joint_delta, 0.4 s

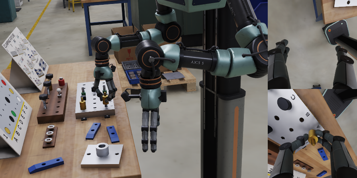R joints -17 2 110 6 -91 -126, 330 -227 41, 4 8 -100, -60 80 4, 17, tips 0 -18 145, 12 16 146, -12 15 146. L joints -8 39 116 40 -102 74, 371 371 162, 0 0 -100, -54 -84 0, 126, tips 0 75 145, 12 -74 147, -12 -74 147. Torso joints 943. Base. Camera 761 1272 692, -33 -87 -37, -92 38 -6

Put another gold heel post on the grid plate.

R501498474498525497485t500511496i500491497m500492497 L500500499500500499500 B500500500
